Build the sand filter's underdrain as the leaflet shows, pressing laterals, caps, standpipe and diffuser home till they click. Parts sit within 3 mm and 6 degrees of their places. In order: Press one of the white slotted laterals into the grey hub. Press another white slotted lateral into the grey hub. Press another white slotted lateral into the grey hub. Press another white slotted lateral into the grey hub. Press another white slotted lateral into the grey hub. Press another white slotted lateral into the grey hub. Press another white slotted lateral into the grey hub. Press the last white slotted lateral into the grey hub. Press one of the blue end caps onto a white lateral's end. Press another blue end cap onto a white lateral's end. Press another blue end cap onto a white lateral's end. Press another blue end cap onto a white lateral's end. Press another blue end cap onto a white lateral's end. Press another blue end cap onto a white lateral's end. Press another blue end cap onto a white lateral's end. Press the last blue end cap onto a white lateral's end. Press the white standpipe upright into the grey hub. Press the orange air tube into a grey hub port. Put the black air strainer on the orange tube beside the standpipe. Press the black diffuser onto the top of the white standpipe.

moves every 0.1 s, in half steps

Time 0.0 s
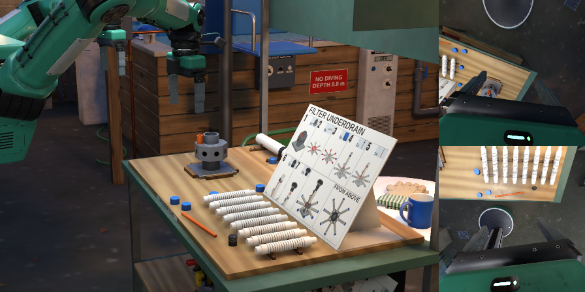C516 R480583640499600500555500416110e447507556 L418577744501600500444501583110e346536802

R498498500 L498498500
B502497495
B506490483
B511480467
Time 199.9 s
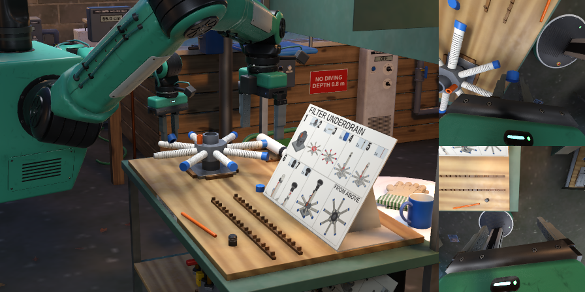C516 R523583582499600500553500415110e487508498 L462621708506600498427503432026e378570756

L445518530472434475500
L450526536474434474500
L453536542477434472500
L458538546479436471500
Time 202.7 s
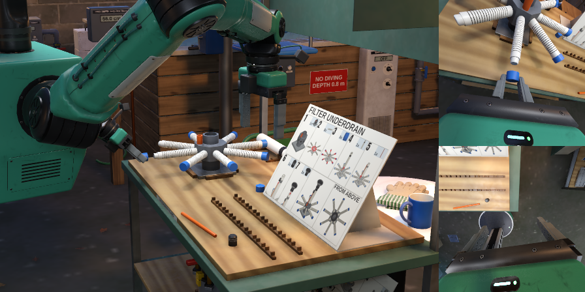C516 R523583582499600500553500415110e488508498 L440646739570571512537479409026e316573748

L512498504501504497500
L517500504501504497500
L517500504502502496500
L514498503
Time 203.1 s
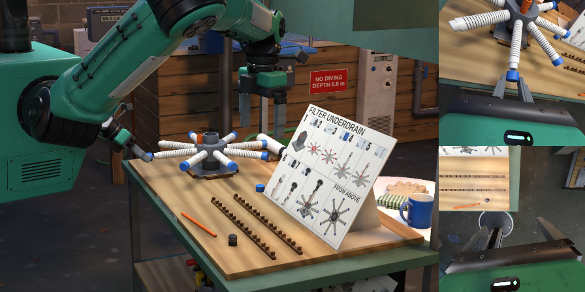C516 R523583582499600500553500415110e488508498 L444646740572569511534479408026e319574749

L512498504
L512496504
L514498503
L517498504
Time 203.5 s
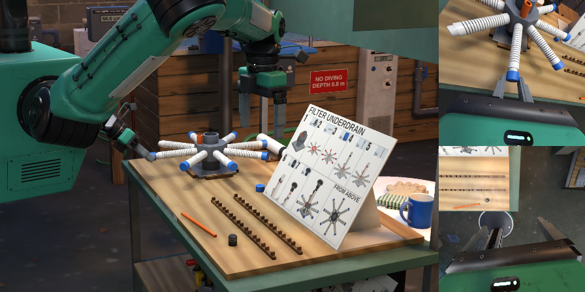C516 R522583582499600500553500415110e488508498 L447646742572569511534479408026e321575749

L519500504500502500500
L520504506
L522504505
L524506508
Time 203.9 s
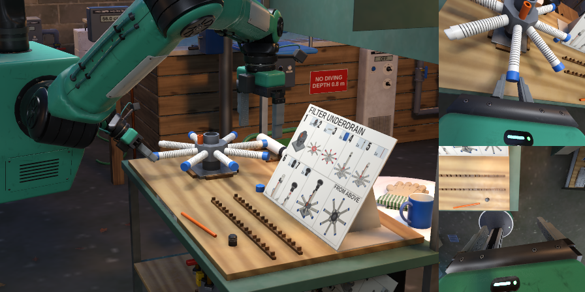C516 R522583582500600500553500415110e488508498 L449646742572569510534479408026e323577750

hold
L508502505
L494498499
L488498496
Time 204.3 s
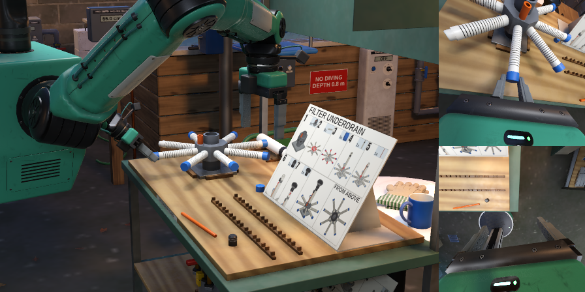C516 R523583582499600500553500415110e488508499 L449646742571569511534479408026e323577750

L485496495
L487496494
hold
L491498494
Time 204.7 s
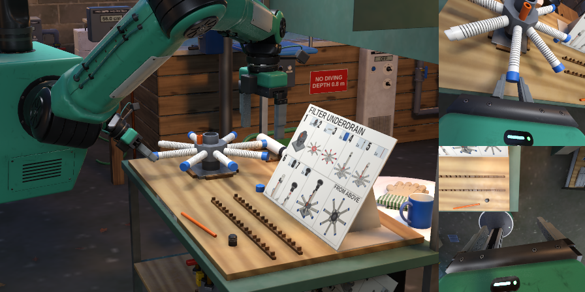C516 R523583582499600500553500415110e488508498 L448646742572569511534479408026e322576750

hold
hold
L499498498
L506500501500500500514
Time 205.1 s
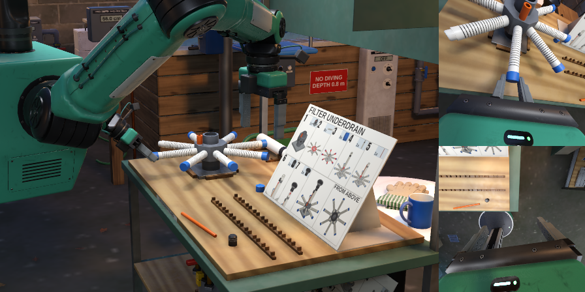C516 R522583582499600500553500415110e488508498 L448646742572569511534479408026e322576750

L508500502500500500500
hold
hold
L497496499
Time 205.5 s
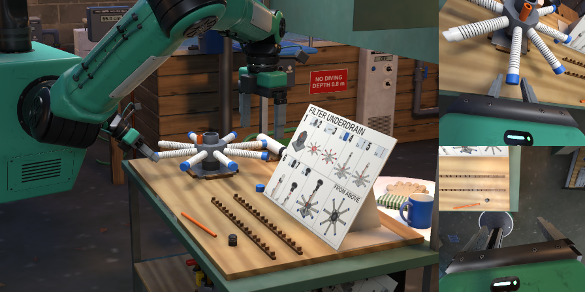C516 R523583582499600500553500415110e488508498 L450646743572569511534479408040e324577750

L489490497
L483482496
L474470493498498501500
L472456489498496504500
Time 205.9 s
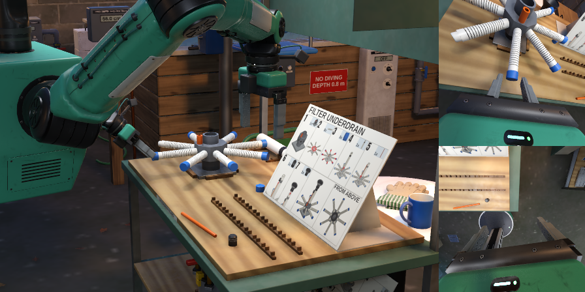C516 R522583582499600500553500415110e488508498 L446643742571569511534479409040e320575749

L490446485496492509500
L514440481492486517500
L536430475486478523500e566508527
L552420470484470527500e605508535
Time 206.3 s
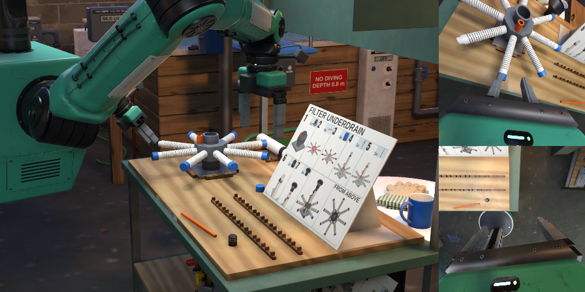C516 R522583582499600500553500415110e488508498 L448630738562577513546478414040e325574751

L569420463482462528500e645506539
L583428462480454529500
L597444462482446528500
L604460463483442525500
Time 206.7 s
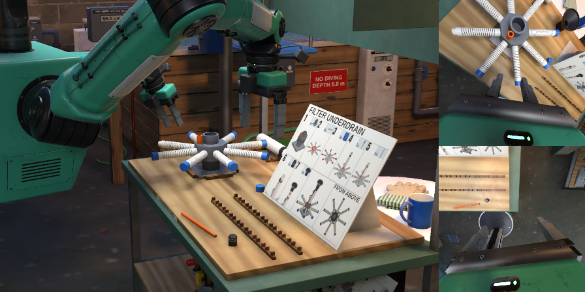C516 R523583582499600500553500415110e488507498 L468614730536592518579480443040e359575758

L610476464485440521500
L611486466486436519500e675488466
L611500466485434517500e665492450
L610512468482434513500
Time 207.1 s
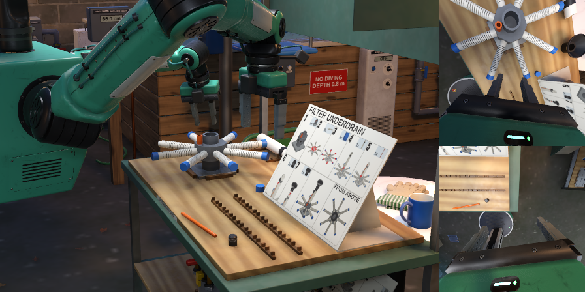C516 R523583582499600500553500415110e488508498 L493613723513598517599489488040e397573751

L607530471478432509500
L602548471475430506500
L593570475474432500500
L583586478473436495500
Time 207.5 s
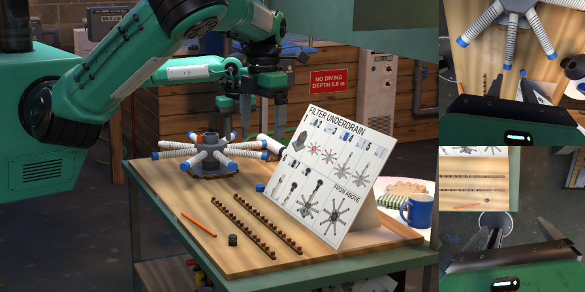C516 R523583582499600500553500415110e487508498 L513622717503600504594496534040e421579737

L567596486474440493500
L553598490478448488500
L538586497483458487500
L528568499488468489500
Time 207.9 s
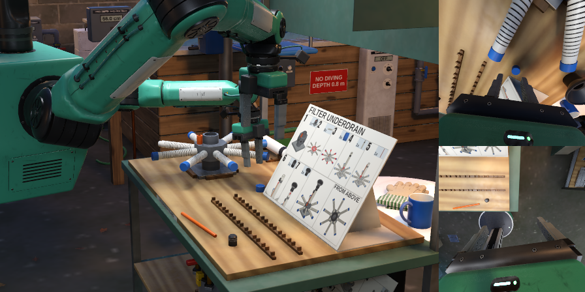C516 R523583582499600500553500415110e487508498 L526644714510599488572501570040e427590728

L517548501492478491500
L507530500496488493500
L501512502
L498502504501498497500
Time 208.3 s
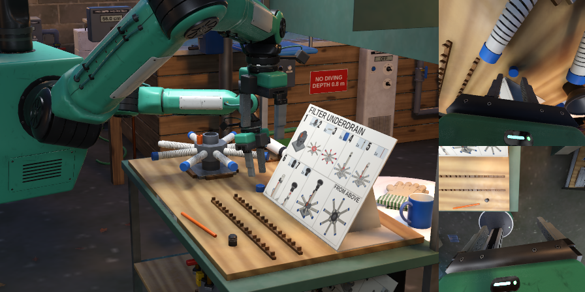C516 R523583582499600500553500415110e487508498 L528649714515598486566501575040e427595727

L497498502
hold
L497500499
L500504500
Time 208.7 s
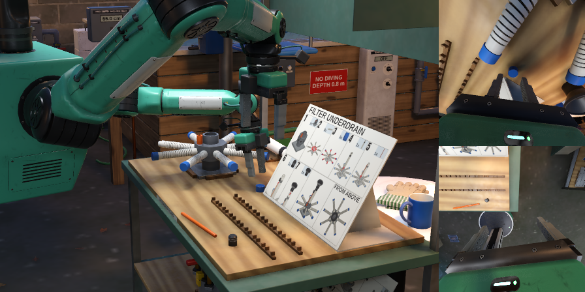C516 R523583582499600500553500415110e487508498 L528650714515598486565500576040e426595727

L502512499
L505524497
L507534496
L507538496
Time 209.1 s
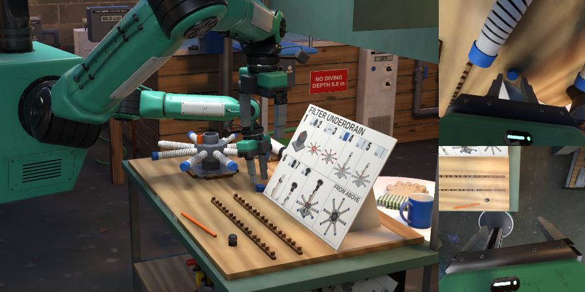C516 R523583582499600500553500415110e487508498 L530656713515598486566500576040e428597725

L504538495
L502528496
L501516497
L497506499
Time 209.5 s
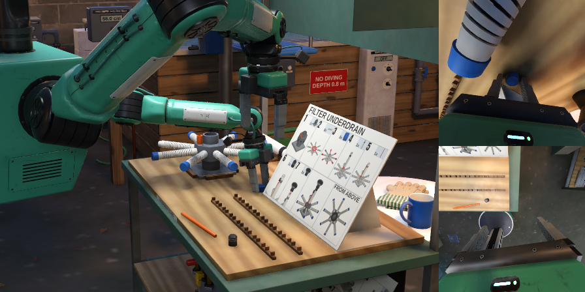C516 R523583582499600500553500415110e487508498 L531661712515598486566500576040e430599722

hold
L498498501
L498498501500500500460
hold
